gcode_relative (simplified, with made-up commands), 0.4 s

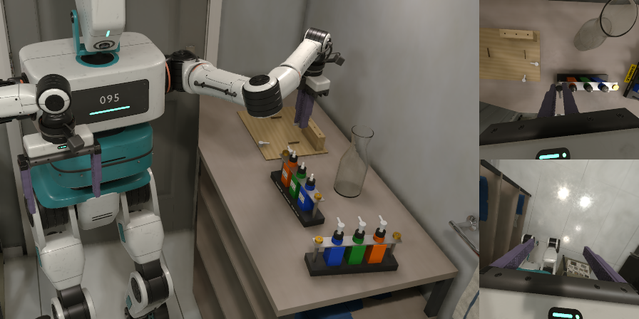R 333 -168 257, 0 0 -100, 0 -100 0, 128. L 194 563 206, 0 0 -100, 100 1 0, 16. Base. Camera 1310 -381 1088, -67 45 -58, 49 87 10

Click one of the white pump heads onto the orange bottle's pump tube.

T2 G91 G1 X42.3 Y-37.2 Z-2.0 A-0.2 B-0.2 C-7.8 S9.9
